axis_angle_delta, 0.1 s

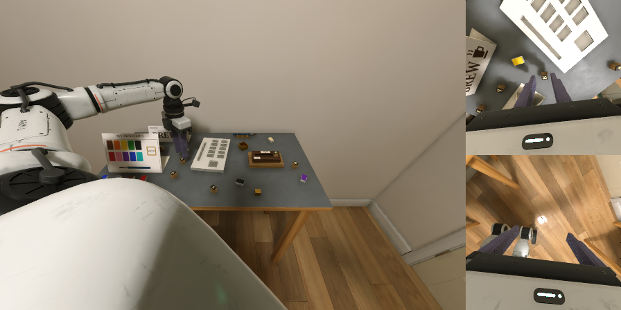R 360 -270 947, 0 0 -100, 0 -100 0, 128. L 332 568 837, -9 0 -100, 1 -100 0, 40. Head 45 41. Camera 130 59 1262, 53 53 -66, 71 -71 0

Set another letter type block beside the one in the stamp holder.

right position: 0.0 0.0 0.0; rotation: 0.06 0.07 -1.00 0.1
left position: 0.0 0.0 -0.3
